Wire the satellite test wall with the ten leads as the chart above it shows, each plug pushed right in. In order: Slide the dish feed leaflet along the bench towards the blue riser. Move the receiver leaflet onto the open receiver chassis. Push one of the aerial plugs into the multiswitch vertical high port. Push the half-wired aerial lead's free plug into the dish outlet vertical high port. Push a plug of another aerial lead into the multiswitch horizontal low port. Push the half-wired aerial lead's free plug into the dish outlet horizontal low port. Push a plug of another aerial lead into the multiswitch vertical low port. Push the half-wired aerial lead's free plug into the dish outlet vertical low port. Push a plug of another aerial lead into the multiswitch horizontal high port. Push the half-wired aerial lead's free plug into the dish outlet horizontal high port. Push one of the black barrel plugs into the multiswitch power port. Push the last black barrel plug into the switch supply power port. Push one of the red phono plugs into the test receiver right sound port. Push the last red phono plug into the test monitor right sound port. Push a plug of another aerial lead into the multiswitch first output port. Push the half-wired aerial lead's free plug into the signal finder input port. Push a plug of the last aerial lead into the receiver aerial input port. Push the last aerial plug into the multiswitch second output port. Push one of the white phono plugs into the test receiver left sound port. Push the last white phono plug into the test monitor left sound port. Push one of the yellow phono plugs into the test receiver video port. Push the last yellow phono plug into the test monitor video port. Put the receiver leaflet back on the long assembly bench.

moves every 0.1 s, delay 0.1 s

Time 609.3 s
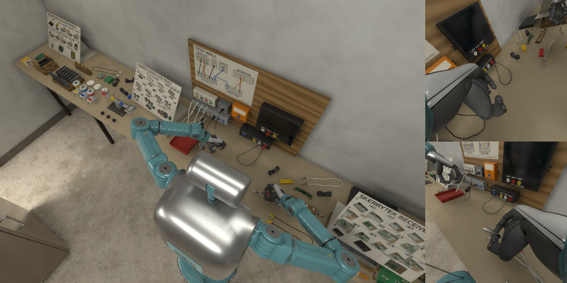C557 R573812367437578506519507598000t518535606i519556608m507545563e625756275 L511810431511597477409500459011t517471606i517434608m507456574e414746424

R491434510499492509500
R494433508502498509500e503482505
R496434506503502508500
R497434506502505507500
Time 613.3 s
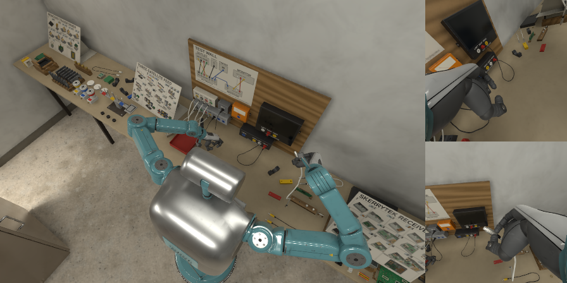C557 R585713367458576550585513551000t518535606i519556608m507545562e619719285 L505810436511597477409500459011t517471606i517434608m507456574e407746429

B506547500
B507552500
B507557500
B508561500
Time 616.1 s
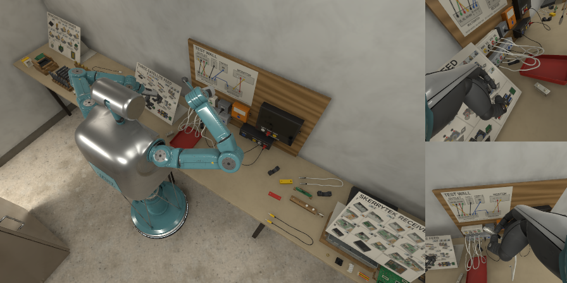C557 R488713450458576550585513551000t518535606i519556608m507545562e522719369 L408810519511597477409500459011t517471606i517434608m507456574e310746513

R506502494501502500500
R514504487503504501500
R524507477506508502500
R533510468508510502500
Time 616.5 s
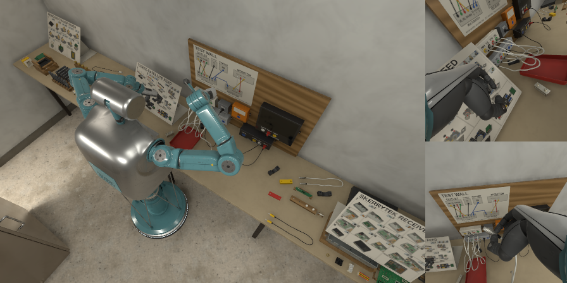C557 R491713448460575553586512549000t518535606i519556608m507545563e522722365 L408810520511597477409500459011t517471606i517434608m507456574e310746513

R539512462509512502500
R541513460509513501500
R541513460509513501500
R540514461509513501500e463531453
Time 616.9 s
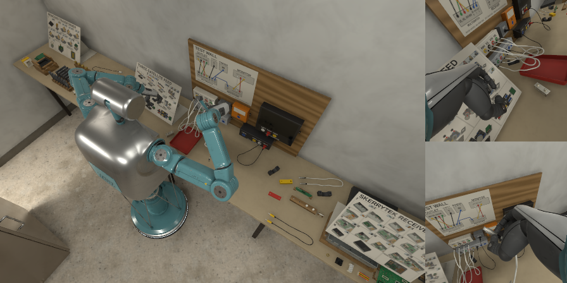C557 R507718433468565568593509535000t518535606i519556608m507545563e514735341 L408810519511597477409500459011t517471606i517434608m507456574e310746513

R540515462509513500500e462531462 Le501502500
R539516465507512500500e466527472
R532523475501510502500t501511494i502489493
R523533487494507505500t501513493i503487492
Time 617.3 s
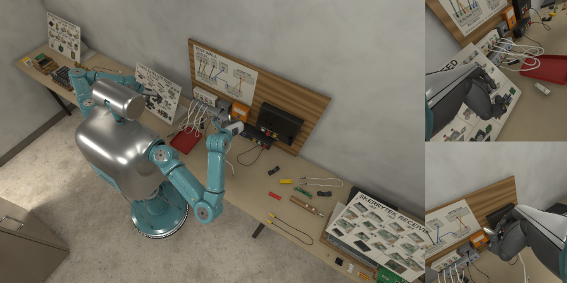C557 R525724418481556581598507518000t518535606i519556608m507545563e498748324 L408810519511597477409500459011t517471606i517434608m507456574e310747513

R513543502486503507500t502515491i502485490
R505550514481500509500t502517490i500484489
R497550524480499509500t503518489i503482488
R492547530481499508500t503519488i504482487e530485523
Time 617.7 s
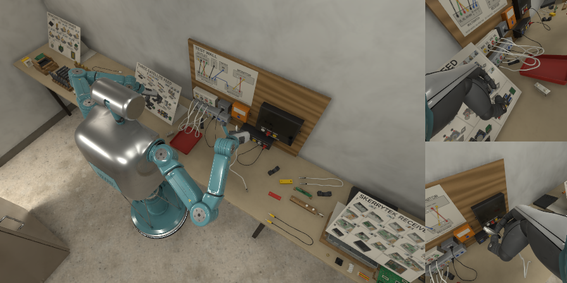C557 R531742417479567572598519511000t517536606i519555608m507546563e496747322 L408810519511597477409500459011t517471606i517434608m507456574e310747513

R488544535483499506500
R486541538484500505500
R485541539486501504500
R485541538489502503500
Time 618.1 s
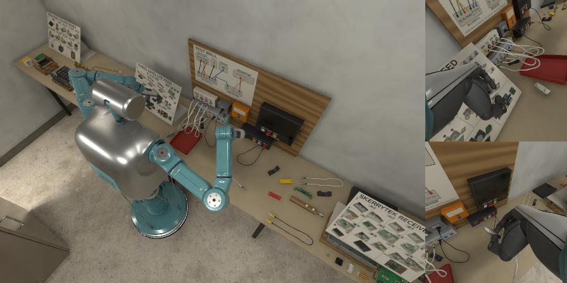C557 R526762431471580552595531505000t518536606i519555608m507546563e510740335 L408810519511597477409500459011t517471606i517434608m507456574e310747513

R484542537495504500500
R483542537500507497500
R481542536504508495500
R481542536506509494500
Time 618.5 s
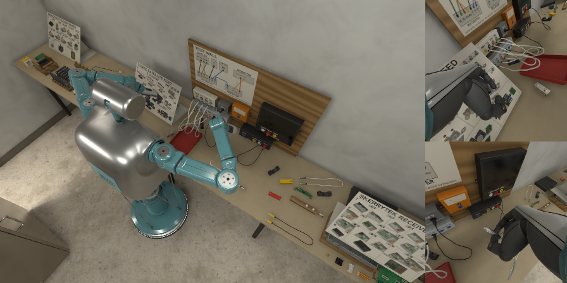C557 R519783449475585547595531495000t518536606i519555608m507546563e522740358 L408810519511597477409500459011t517471606i517434608m507456574e310747513

R481542536507510493500e513515550
R482543535506510493500e509518556
R487546533503509495500
R491550530499508498500
